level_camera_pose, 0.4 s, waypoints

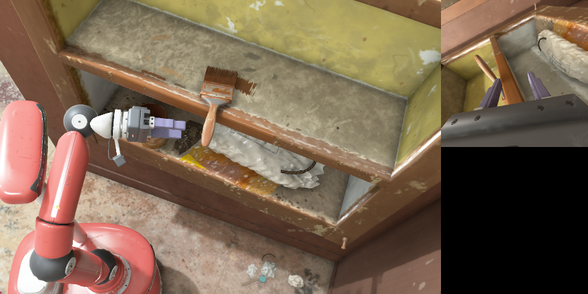R -41 784 479, 98 17 5, -18 96 21, 56. Camera 1095, 7 87 48, 100 -8 0
R490696370598517505482596521056

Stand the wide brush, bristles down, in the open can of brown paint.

R491684366600502503498600502056
